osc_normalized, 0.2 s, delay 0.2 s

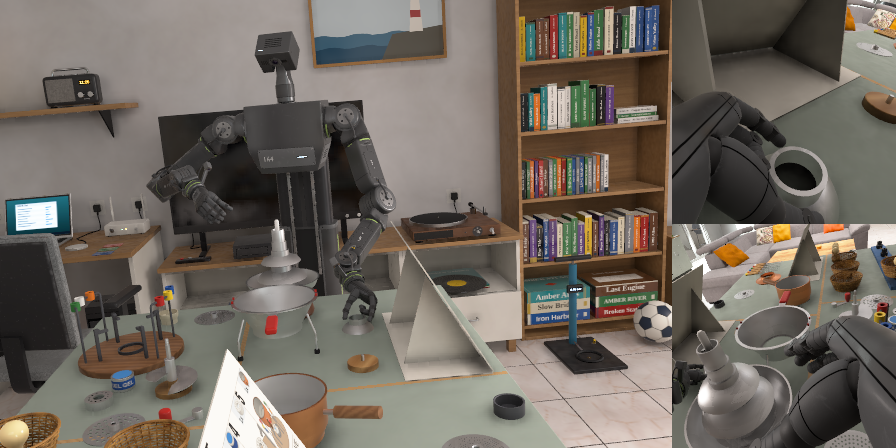R 422 -130 1039, -7 79 -61, 100 9 0, 81, tips 13 -10 103, 18 89 104, 3 90 105, -11 90 102, -24 88 86. L 613 270 770, 76 -23 -61, -30 -95 -1, 40, tips 13 -3 104, 13 -75 105, 5 -36 62, -8 -34 56, -18 -33 50. Base. Camera 2134 488 1348, -97 -16 -20, -15 99 -8

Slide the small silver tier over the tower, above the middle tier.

[0.000, 0.000, 0.000, 0.000, 0.000, 0.000, -1.00, 0.000, 0.000, 0.000, 0.000, 0.000, 0.000, 0.000, 0.000, 0.000, 0.000, 0.000, 0.000, 0.000, 0.000, 0.000, 0.004, -0.002, -0.004, -0.011, -0.005, -0.002, 0.28, 0.000, -0.013, 0.000, 0.000, 0.024, 0.000, 0.000, 0.000, 0.000, 0.000, 0.000, 0.000, 0.000, 0.000, 0.000, 0.000, 0.000, 0.000]
